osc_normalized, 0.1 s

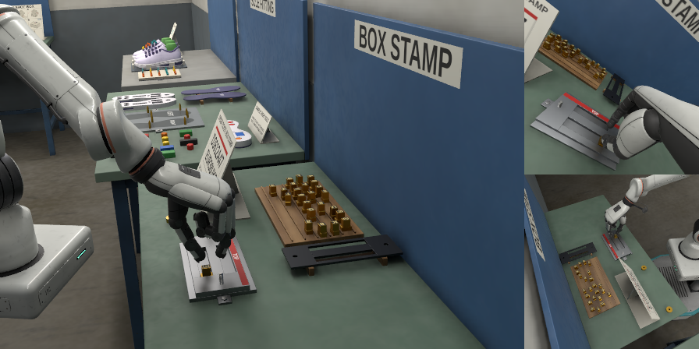R 555 -106 63, 6 3 -100, 95 32 6, 6, tips 22 47 176, 22 86 178, 9 62 95, -14 59 84, -31 57 77. Base. Camera 810 -1025 563, -15 92 -35, 99 15 -4

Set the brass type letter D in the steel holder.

[0.038, 0.064, 0.002, -0.001, 0.001, -0.086, 0.93, -0.006, 0.002, 0.000, 0.000, 0.000, 0.000, 0.000, 0.000, 0.000, 0.000, 0.000, 0.000, 0.000, 0.000, 0.000, 0.000, 0.000, 0.000]
